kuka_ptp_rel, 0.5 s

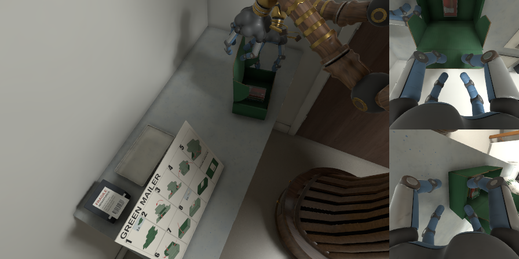R joints 10 37 2 39 32 -98 -79, 697 -205 70, -23 60 -77, 47 76 45, 88, tips 0 -54 179, 55 1 179, 1 54 179, -54 0 179. L joints -46 34 31 87 -28 -100 -16, 753 -11 293, 30 11 -95, -87 43 -23, 55, tips 0 38 179, 38 0 178, 0 -37 178, -37 0 179. Torso joints 609. Base. Camera 387 660 972, 36 -36 -86, -79 -61 -7

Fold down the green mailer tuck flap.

R: PTP_REL {A1 0.02, A2 0.02, A3 0.00, A4 -0.05, A5 0.00, A6 0.01, A7 -0.03}
R: GRIP(72.9)
R: SET_index({index_x -1.2, index_y -0.1, index_z -0.1})
R: SET_middle({middle_x -1.4, middle_y -0.5, middle_z -0.7})
L: PTP_REL {A1 -0.15, A2 -0.86, A3 0.07, A4 -0.43, A5 0.60, A6 0.96, A7 0.41}
L: GRIP(40.4)
L: SET_thumb({thumb_x 0.0, thumb_y -9.3, thumb_z -0.2})
L: SET_index({index_x -7.2, index_y 0.0, index_z 0.0})
L: SET_middle({middle_x 0.0, middle_y 7.3, middle_z 0.0})
L: SET_ring({ring_x 8.3, ring_y 0.0, ring_z 0.0})
